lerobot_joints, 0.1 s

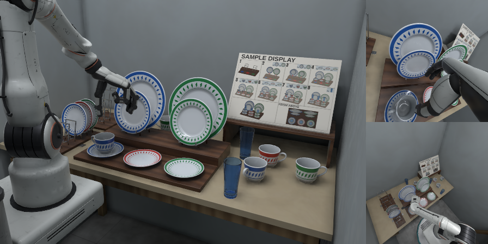R joints -23 -6 128 -57 54 72, 522 92 956, -1 2 -100, 81 -58 -2, 100, tips 21 6 177, 34 126 178, 9 127 178, -14 57 94, -31 55 85. Torso joints 454. Base. Camera -469 -672 1367, 85 40 -35, 43 -90 1
{"j1.pos": -23.0, "j2.pos": -6.0, "j3.pos": 127.5, "j4.pos": -57.4, "j5.pos": 53.8, "j6.pos": 71.9, "grip.pos": 73, "thumb_x.pos": 20.9, "thumb_y.pos": 5.8, "thumb_z.pos": 176.8, "index_x.pos": 34.0, "index_y.pos": 126.4, "index_z.pos": 178.2, "middle_x.pos": 9.1, "middle_y.pos": 127.1, "middle_z.pos": 177.7, "ring_x.pos": -13.8, "ring_y.pos": 56.7, "ring_z.pos": 93.6, "little_x.pos": -30.6, "little_y.pos": 55.1, "little_z.pos": 84.7, "t1.pos": 454.5, "forward.pos": 0.0, "left.pos": 0.0, "turn_left.pos": 0.0}

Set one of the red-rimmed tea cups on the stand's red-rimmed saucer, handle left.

{"j1.pos": -18.2, "j2.pos": -4.1, "j3.pos": 119.9, "j4.pos": -54.7, "j5.pos": 58.6, "j6.pos": 63.7, "grip.pos": 73, "thumb_x.pos": 21.0, "thumb_y.pos": 6.3, "thumb_z.pos": 176.8, "index_x.pos": 33.9, "index_y.pos": 125.9, "index_z.pos": 178.2, "middle_x.pos": 9.0, "middle_y.pos": 126.7, "middle_z.pos": 177.7, "ring_x.pos": -13.8, "ring_y.pos": 56.7, "ring_z.pos": 93.5, "little_x.pos": -30.3, "little_y.pos": 55.1, "little_z.pos": 84.9, "t1.pos": 454.5, "forward.pos": 0.0, "left.pos": 0.0, "turn_left.pos": 0.0}
